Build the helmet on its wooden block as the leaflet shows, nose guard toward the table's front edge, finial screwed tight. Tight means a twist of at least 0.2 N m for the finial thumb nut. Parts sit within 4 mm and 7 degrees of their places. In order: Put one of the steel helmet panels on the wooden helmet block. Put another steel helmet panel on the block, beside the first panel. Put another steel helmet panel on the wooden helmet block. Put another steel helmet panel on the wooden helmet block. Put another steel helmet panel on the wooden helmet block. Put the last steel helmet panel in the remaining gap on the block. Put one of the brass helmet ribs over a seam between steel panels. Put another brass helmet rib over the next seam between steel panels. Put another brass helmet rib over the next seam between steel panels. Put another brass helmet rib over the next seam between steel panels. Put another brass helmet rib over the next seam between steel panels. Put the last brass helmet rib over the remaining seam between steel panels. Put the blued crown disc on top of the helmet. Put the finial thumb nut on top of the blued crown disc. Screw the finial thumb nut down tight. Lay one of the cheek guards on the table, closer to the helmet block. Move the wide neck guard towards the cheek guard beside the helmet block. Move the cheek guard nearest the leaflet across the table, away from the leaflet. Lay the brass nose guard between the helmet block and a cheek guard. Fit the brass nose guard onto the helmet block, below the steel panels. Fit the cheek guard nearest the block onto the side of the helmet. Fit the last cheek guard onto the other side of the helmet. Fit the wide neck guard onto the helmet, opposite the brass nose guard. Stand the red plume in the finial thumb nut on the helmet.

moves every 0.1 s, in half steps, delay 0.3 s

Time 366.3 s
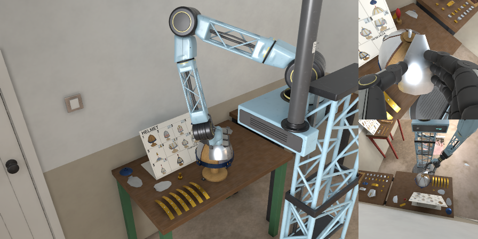C529 R534726596530562573595485474045t500466675i530519674m500535678r470541678e501571574

R491514504516506500500
hold
hold
hold
hold
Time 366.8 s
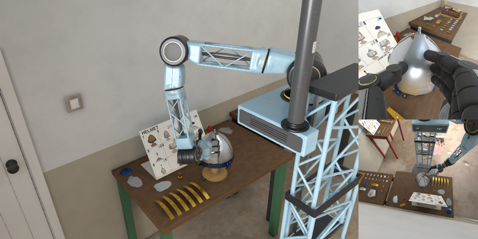C529 R526733597539537584591497459045t500467675i530519674m500535678r470541678e492594561

R503502510502500499500
R505506517504500499500
R506510515
R504512507500500500500
R501514504
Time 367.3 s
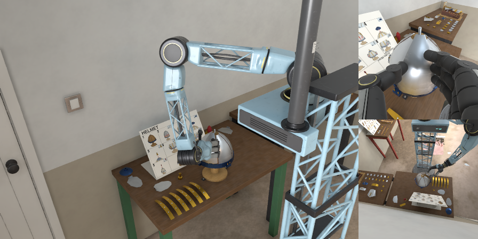C529 R526733597539537584591498459045t500467675i530519674m500535678r470541678e492594561

R501516502
R501518502
R500518500
R502512499
R501506502
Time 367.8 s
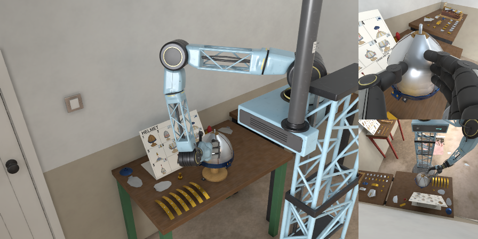C529 R526736600539536585591498459045t500467675i530519674m500535678r470541678e492598562

R501502502
hold
hold
Rt500521493i500503501m500486496r500483497
Rt500508498i500512503m500495499r500491499
Rt500493501i500521504m500505500r500499500
